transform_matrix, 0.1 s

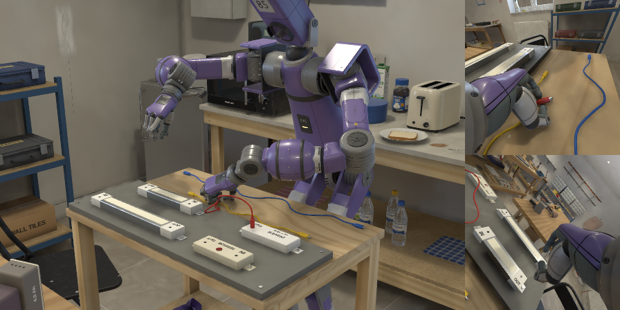R 580 -119 190, 23 -9 -97, 90 39 18, 12, tips 17 28 106, 17 66 108, 7 43 74, -10 40 66. L 454 12 -2, -34 -33 -88, -69 73 0, 12, tips 17 -28 106, 18 -66 108, 6 -43 74, -10 -40 66. Base. Camera 1578 1277 689, -65 -70 -31, -73 69 -1
right matrix: -0.362 0.903 0.230 0.580 0.916 0.391 -0.093 -0.119 -0.174 0.177 -0.969 0.190; gripper: 0.012; thumb: 0.017 0.028 0.106; index: 0.017 0.066 0.108; middle: 0.007 0.043 0.074; ring: -0.010 0.040 0.066
left matrix: -0.642 -0.687 -0.340 0.454 -0.605 0.727 -0.326 0.012 0.471 -0.003 -0.882 -0.002; gripper: 0.012; thumb: 0.017 -0.028 0.106; index: 0.018 -0.066 0.108; middle: 0.006 -0.043 0.074; ring: -0.010 -0.040 0.066
base: 0.000 0.000 0.000

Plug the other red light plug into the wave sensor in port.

right matrix: -0.362 0.903 0.230 0.580 0.916 0.391 -0.094 -0.118 -0.174 0.177 -0.969 0.190; gripper: 0.013; thumb: 0.017 0.027 0.106
left matrix: -0.621 -0.712 -0.329 0.458 -0.631 0.702 -0.330 0.011 0.466 0.003 -0.885 -0.003; index: 0.017 -0.066 0.107
